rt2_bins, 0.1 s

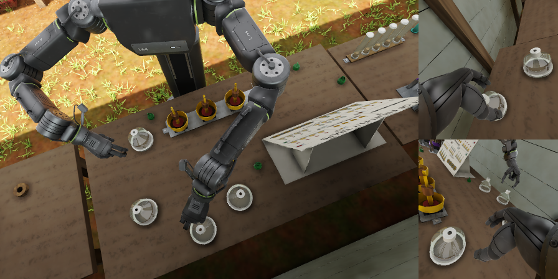R 449 -161 129, -23 19 -95, 63 77 0, 58, tips 13 4 104, 20 74 105, 5 77 105, -8 34 55, -18 33 50. L 669 108 143, -6 -12 -99, -91 42 0, 58, tips 12 -6 105, 20 -76 106, 5 -77 105, -8 -34 56, -18 -33 50. Base. Camera 729 218 841, -38 -7 -92, 1 100 -8

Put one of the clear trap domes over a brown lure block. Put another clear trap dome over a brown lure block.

0 118 135 130 129 128 130 88 128 128 128 128 127 128 128 128 128 128 128 128 128 128 128 137 133 128 130 127 132 81 128 126 128 128 127 128 128 127 128 128 128 128 128 128 128 128 128 128
